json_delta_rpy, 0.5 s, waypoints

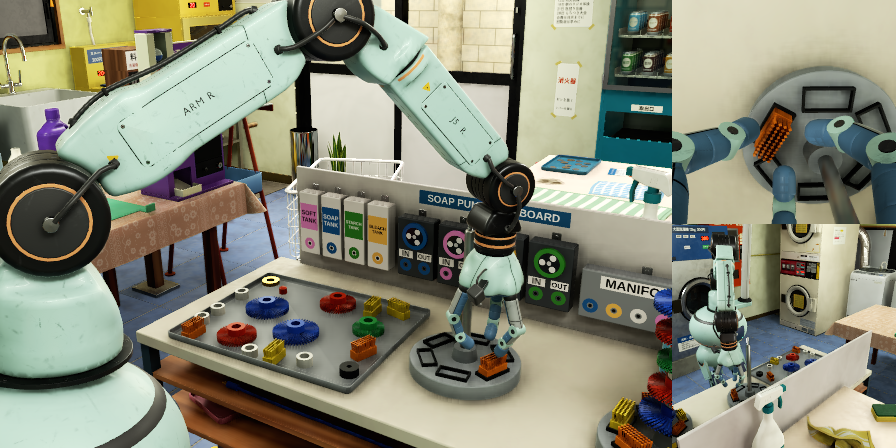R 470 -311 842, 0 3 -100, 38 93 3, 37, tips 0 -28 146, 22 13 146, -22 13 145. Base. Camera -434 -653 1359, 78 53 -33, 56 -83 -2

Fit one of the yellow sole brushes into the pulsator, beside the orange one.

{"arm": {"position": {"x": -54.7, "y": 49.8, "z": 11.0}, "rotation": {"roll": -0.1, "pitch": -0.7, "yaw": 0.0}, "grip": 0.30, "thumb": {"thumb_x": 0.0, "thumb_y": -0.8, "thumb_z": 0.0}, "index": {"index_x": 3.1, "index_y": 1.5, "index_z": 0.3}, "middle": {"middle_x": -3.4, "middle_y": 1.5, "middle_z": 1.0}}, "base": {"forward": -0.1, "left": -0.1, "turn_left": 0.0}}
